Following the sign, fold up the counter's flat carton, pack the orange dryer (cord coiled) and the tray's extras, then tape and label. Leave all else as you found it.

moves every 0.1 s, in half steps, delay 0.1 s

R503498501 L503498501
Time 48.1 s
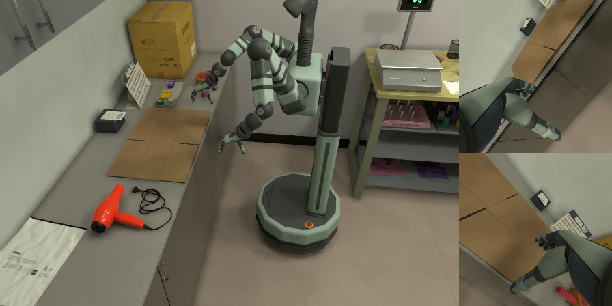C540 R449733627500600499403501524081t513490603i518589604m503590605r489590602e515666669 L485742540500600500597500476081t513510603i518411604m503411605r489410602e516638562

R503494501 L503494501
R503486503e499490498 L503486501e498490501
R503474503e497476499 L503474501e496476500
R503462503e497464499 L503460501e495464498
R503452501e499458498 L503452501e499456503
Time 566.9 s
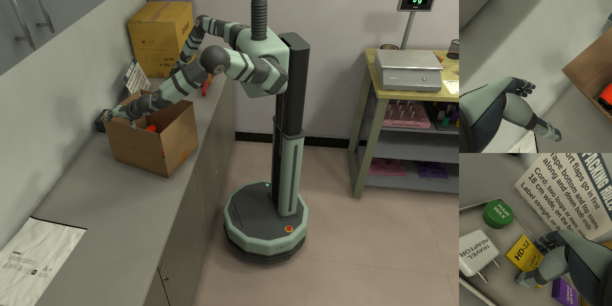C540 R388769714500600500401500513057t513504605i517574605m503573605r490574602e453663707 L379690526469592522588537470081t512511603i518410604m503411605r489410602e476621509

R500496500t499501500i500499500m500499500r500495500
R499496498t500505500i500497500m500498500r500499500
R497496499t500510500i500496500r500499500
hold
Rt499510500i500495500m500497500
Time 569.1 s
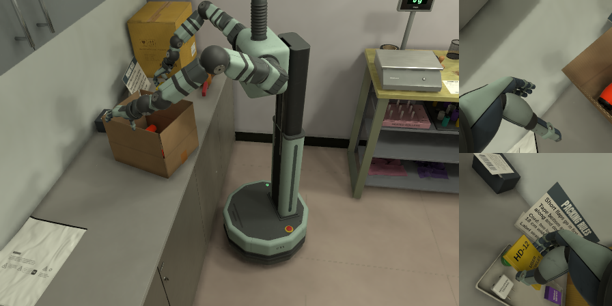C540 R387739689505600497403506524052t513506605i517571605m503571606r489571602e459647710 L379690526469592522588537470081t512511603i518410604m503411605r489410602e476621509

R497426416498506496500
R497428415498506496500
R498430412
R497434410500504496500
R496434408498504496500e467456431
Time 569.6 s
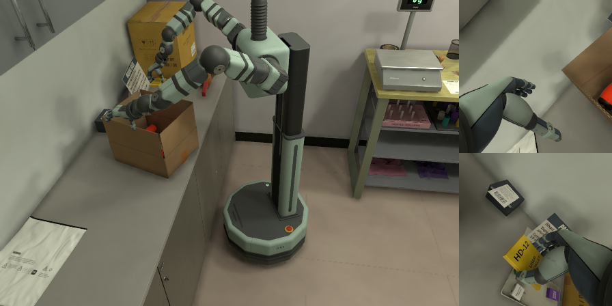C540 R386721667508600497404509528052t513506605i517571605m503571606r489571602e451632698 L379690526469592522588537470081t512511603i518410604m503411605r489410602e476621509

R495438406498504496500e470460428
R495440406499504498500e473462425
R495444405
R496448402499502498500
R497454399501502497500
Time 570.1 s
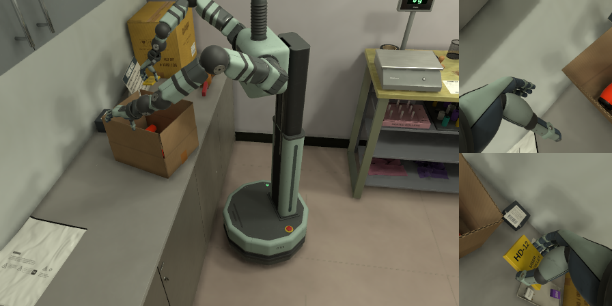C540 R384705639511599495406512531052t513506605i517571605m503571606r489571602e443619675 L380690526469592522588537470081t512511603i518410604m503411605r489410602e476621509

R497460399501504497500
R498470397
R501482393500504500500
R505502394501506502500
R508520399501506502500
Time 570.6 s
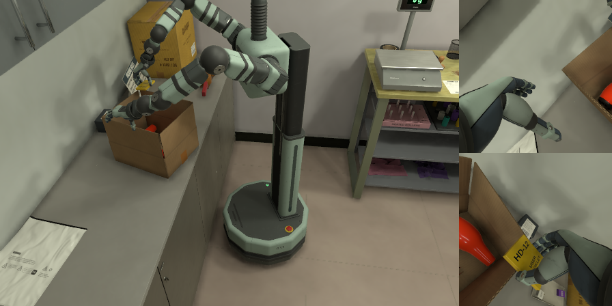C540 R384699614512599496407513534052t513506605i517571605m503571606r489571602e441616655 L380690526469592522588537470081t512511603i518410604m503411605r489410602e476621509

R512546410501508502500
R516568424501510502500
R521584441502512504500e480564426
R523594458500512504500t501510500m500497499
R526600474500512504500
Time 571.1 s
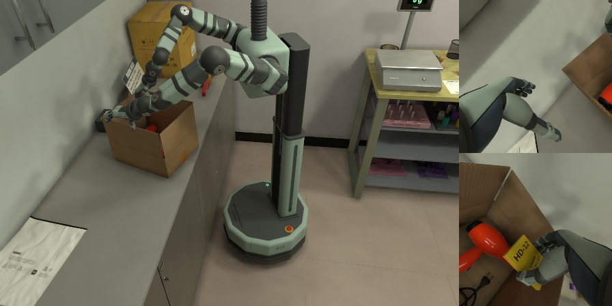C540 R388718593510599496411510543052t513506605i517571605m503571606r489571602e436629629 L380690526469592522588537470081t512511603i518410604m503411605r489410602e476621509

R526604485502514504500
R527604493502514504500
R528604499501512502500
R526606506499512503500
R525604509501512502500
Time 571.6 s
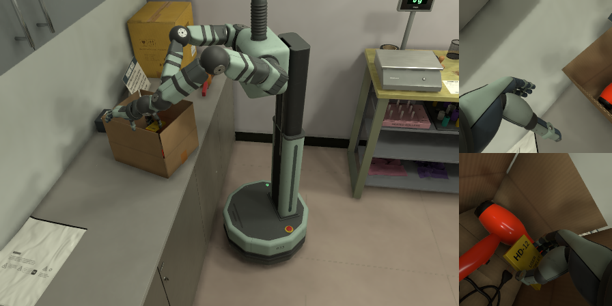C540 R394743590507600496415508553052t514506605i517571605m503571605r489571602e434644620 L380690526469592522588537470081t512511603i518410604m503411605r489410602e476621509

R521590509501510502500
R516576506501508502500
R509554505t499509500
R503536503
R501516502
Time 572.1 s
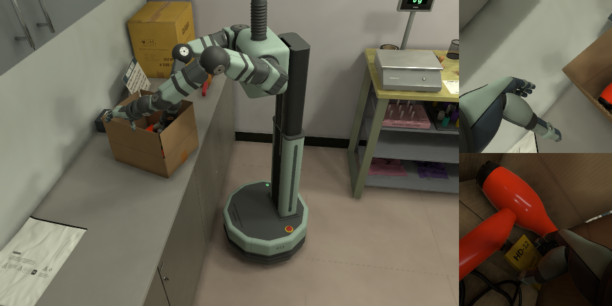C540 R398763591506600496419507559052t514506605i517571605m503571605r489571602e435662615 L380690526469592522588537470081t512511603i518410604m503411605r489410602e476621509

hold
hold
R503498503
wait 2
Rt499507500i500497500m500498500r500499500
Rt500502500i500499500m500499500
Rt500499500i500501500m500501500r500501500
hold
Rt500499500i500501500m500501500r500502500
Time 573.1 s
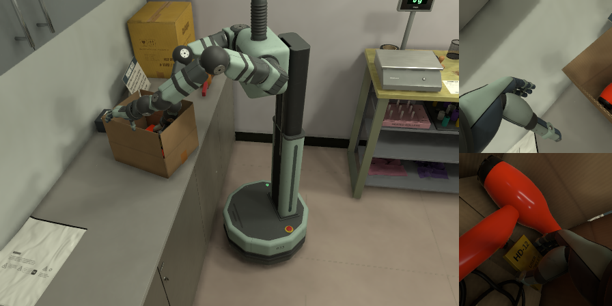C540 R398765591506600496419507559054t513505605i517572605m503572605r489571602e435664614 L380690526469592522588537470081t512511603i518410604m503411605r489410602e476621509

Rt500499500i500501500m500502500r500502500
Rt500497500i500504500m500504500r500504500
Rt500495500i500507500m500507500r500508500
Rm500506500
Ri500504500r500504500
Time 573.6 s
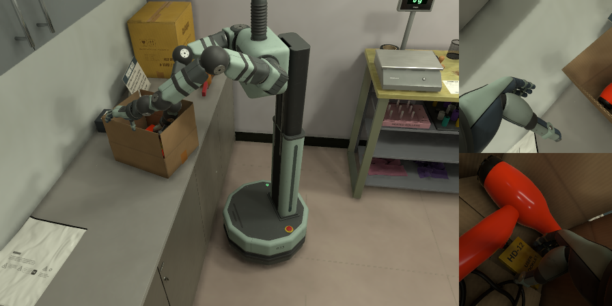C540 R398764591506600496419507559064t513501605i517577606m503577605r489578602e435664614 L380690526469592522588537470081t512511603i518410604m503411605r489410602e476621509

hold
hold
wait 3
R500500506t499500500
hold
hold
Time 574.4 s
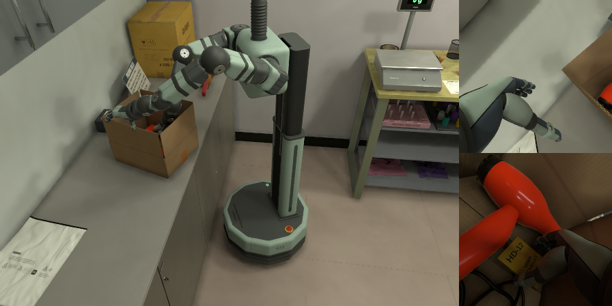C540 R398765592506600496419507559068t513499605i518580606m503579605r489580602e435664615 L380690526469592522588537470081t512511603i518410604m503411605r489410602e476621509

hold
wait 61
R503480503
R501460502t500502500i500499500m500499500
R496430502502496504500t500506501i500496501m500498500
R493408503504492505500t500499500i500501500m500499500
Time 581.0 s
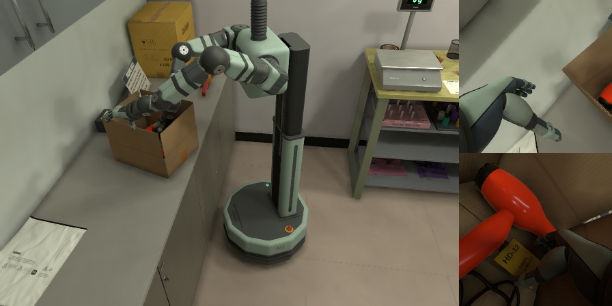C540 R398759591506600496419507559067t512500605i518579606m503579605r489580602e434660615 L380690526469592522588537470081t512511603i518410604m503411605r489410602e476621509

R486394504505488507500t500499500i500501500m500501500e499426518
R483390505507486506500t500497499e503426523
R480390510508486508500
R478390516508486508500
R475392523508486508500
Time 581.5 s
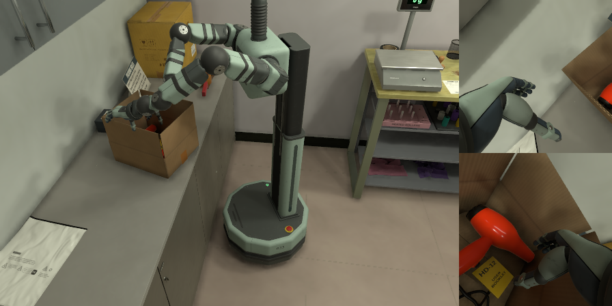C540 R393732593499600502413498549067t512499605i518579606m503579605r489580602e435641620 L380690526469592522588537470081t512511603i518410604m503411605r489410602e476621509

R471396529508486508500
R466404543508488508500
R463410557509490507500
R461426573509490505500
R461442584509492505500
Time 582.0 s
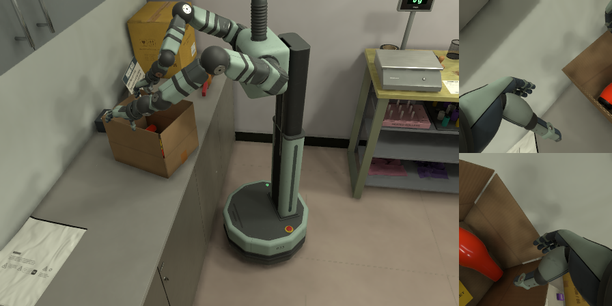C540 R383707603492599509408489538068t512499604i518579606m503579605r489580602e439623630 L380690526469592522588537470081t512511603i518410604m503411605r489410602e477621509

R462464596507494506500
R464482604506494504500e494494578
R469500606505494502500e491504582
R474512609
R480524608503498501500
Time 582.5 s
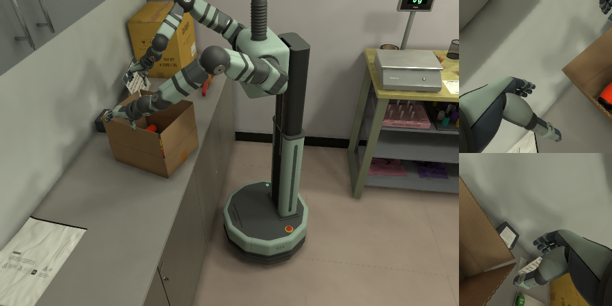C540 R373701628488598514407484532068t512499604i518579606m503579605r489580602e440617650 L380690526469592522588537470081t512511603i518410604m503411605r489410602e476621509

R485530608502498499500
R490536606502496499500
R495540606499496498500
R498544605499496498500
R502544603499496498500
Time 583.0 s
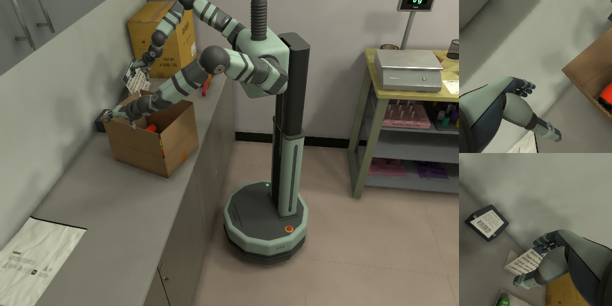C540 R369710656488598515406485529068t512499604i518579606m503579605r489580602e440621671 L380690526469592522588537470081t512511603i518410604m503411605r489410602e476621509

R506546602499496498500e517538577
R508548601498494496500
R511550599498494496500
R513550599497492497500
R520550598496492495500
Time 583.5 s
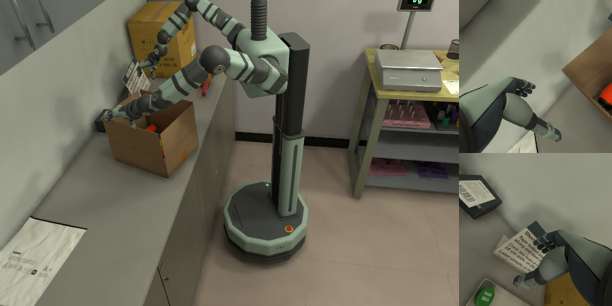C540 R370723683491599513404487525068t512499604i518579606m503579605r489580602e446630691 L380690526469592522588537470081t512511603i518410604m503411605r489410602e476621509

R521550597496492495500
R525548596497490497500
R528548597497490497500
R531546595496490495500e528550540
R533548595493488494500
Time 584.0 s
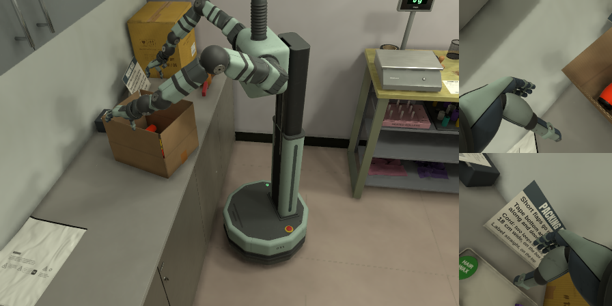C540 R376736709494599509402492517068t512499604i518579606m503579605r489580602e455640705 L380690526469592522588537470081t512511603i518410604m503411605r489410602e476621509

R538546595494486496500
R540544596494486496500
R543542592494486496500
R544540590493486494500
R541532578494486496500
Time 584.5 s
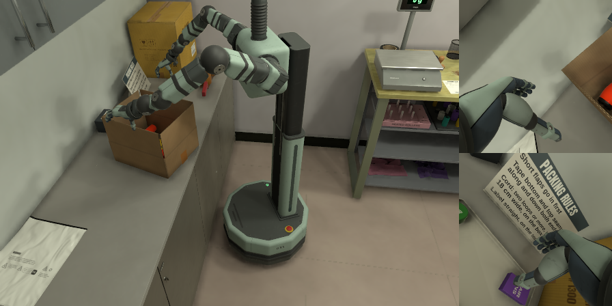C540 R385749733498600503400498505068t512499604i518579606m503579605r489580602e461653712 L380690526469592522588537470081t512511603i518410604m503411605r489410602e476621508

R535524563497490497500
R521512535499494498500
hold
R503496497
hold
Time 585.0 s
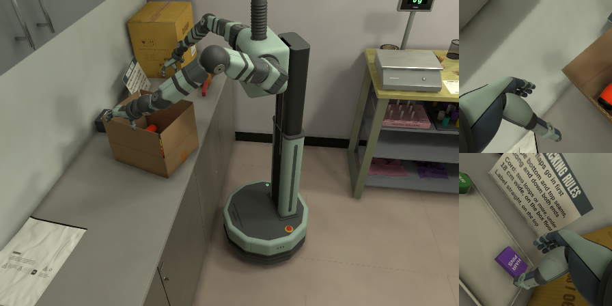C540 R390754744500600500400500498068t512499604i518579606m503579605r489580602e461663713 L379690526469592522588537470081t512511603i518410604m503411605r489410602e476621508

hold
hold
hold
hold
hold
hold
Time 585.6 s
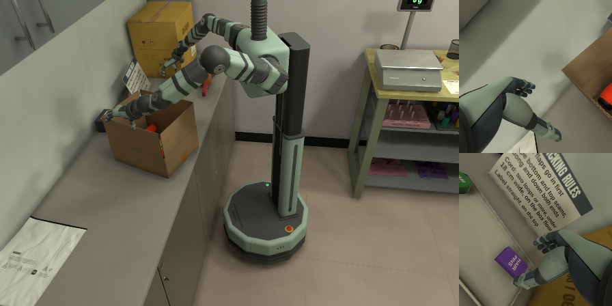C540 R390754744500600500400500499068t512499604i518579606m503579605r489580602e461663713 L380690526469592522588537470081t512511603i518410604m503411605r489410602e476621508

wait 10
R502516499t500504500i500498500m500497500r500497500
R503534501t500505500i500495500m500495500r500495500
R504546500500502500500t500505500i500492500
R502542499t500505500i500497500m500495500r500495500
R501536497t500505500i500497500m500495500r500495500
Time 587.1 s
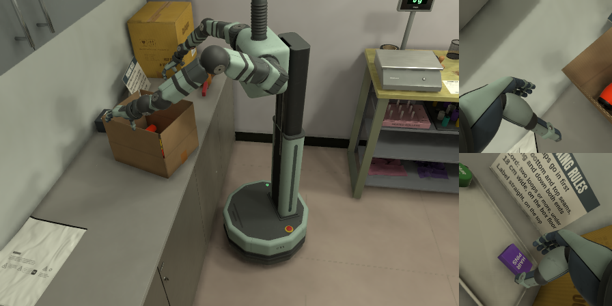C540 R390760745500600500400500499059t512503604i517575606m503575605r489576602e459670711 L380690526469592522588537470081t512511603i518410604m503411605r489410602e476621508

R506530498t500502500i500501500m500499500
R506522498t500506500i500497500m500499500
R503516497t500501500i500499500m500499500
R504508498t500502500i500500499
Rt500499500i500499500
